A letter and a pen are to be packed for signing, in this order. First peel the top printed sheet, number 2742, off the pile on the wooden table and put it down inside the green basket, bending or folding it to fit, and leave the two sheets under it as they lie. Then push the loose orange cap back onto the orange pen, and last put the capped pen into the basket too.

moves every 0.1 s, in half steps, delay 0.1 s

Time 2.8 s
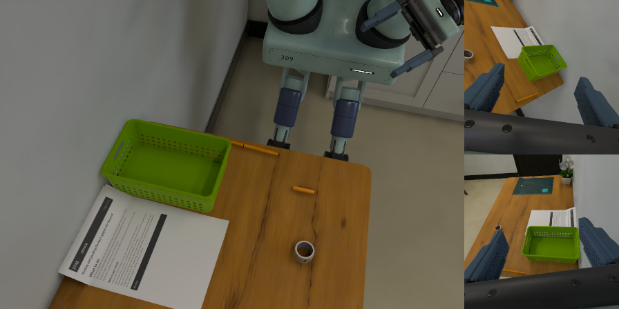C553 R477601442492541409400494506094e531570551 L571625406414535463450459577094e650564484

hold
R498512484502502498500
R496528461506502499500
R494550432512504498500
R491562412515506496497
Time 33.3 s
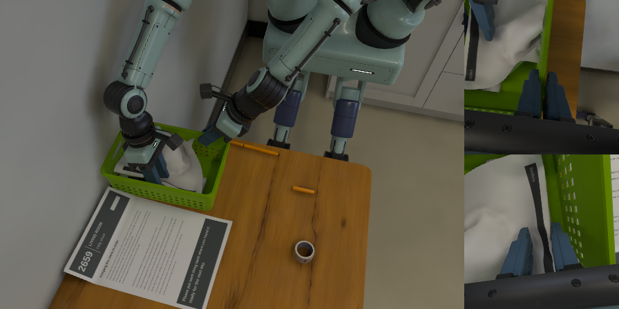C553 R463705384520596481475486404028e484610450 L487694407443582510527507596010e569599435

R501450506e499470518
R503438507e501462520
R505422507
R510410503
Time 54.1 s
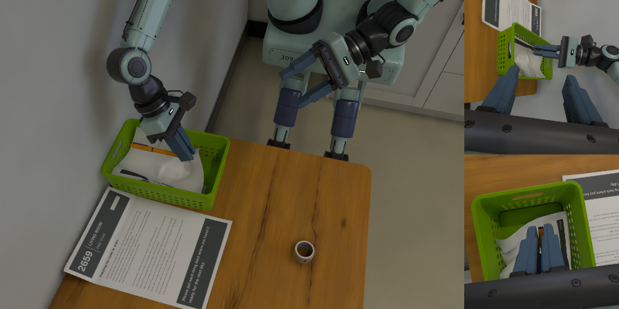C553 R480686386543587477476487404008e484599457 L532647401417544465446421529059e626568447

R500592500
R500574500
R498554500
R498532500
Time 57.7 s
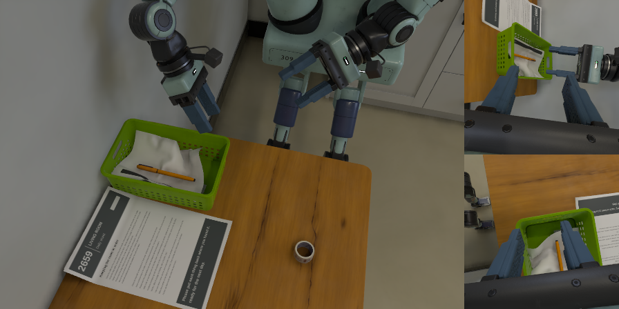C553 R492665395542587476476486404050e492579471 L532647401417544465446421529059e626568447

done
